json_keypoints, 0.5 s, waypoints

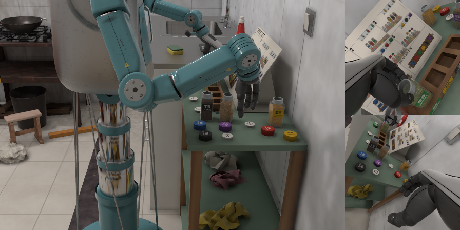R 422 -309 213, 0 0 -100, 50 86 0, 54, tips 15 12 124, 21 81 126, 4 81 125. L 409 383 128, -1 -1 -100, -95 32 0, 30, tips 14 -23 124, 22 -68 126, 4 -68 125. Base. Camera 187 -1385 680, 2 91 -41, 100 -2 1
{"right": {"points": [422.3, -308.7, 332.8, 403.3, -340.8, 212.9, 440.6, -276.8, 212.7], "thumb": [15.2, 12.1, 124.3], "index": [21.2, 81.0, 125.6], "middle": [4.0, 81.4, 125.3]}, "left": {"points": [409.4, 384.1, 247.5, 385.0, 391.2, 127.6, 432.5, 375.0, 127.5], "thumb": [13.9, -23.0, 124.4], "index": [21.7, -68.4, 125.6], "middle": [4.3, -68.2, 125.0]}, "base": [0.0, 0.0, 0.000]}

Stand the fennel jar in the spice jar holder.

{"right": {"points": [422.1, -308.6, 332.7, 403.2, -340.6, 212.8, 440.3, -276.8, 212.6], "thumb": [15.2, 12.7, 124.5], "index": [21.1, 81.2, 125.6], "middle": [4.1, 80.9, 125.4]}, "left": {"points": [409.5, 384.4, 234.9, 392.1, 389.1, 114.9, 425.7, 377.7, 114.8], "thumb": [18.0, -43.0, 119.4], "index": [19.7, -53.4, 121.6], "middle": [4.1, -62.7, 123.5]}}
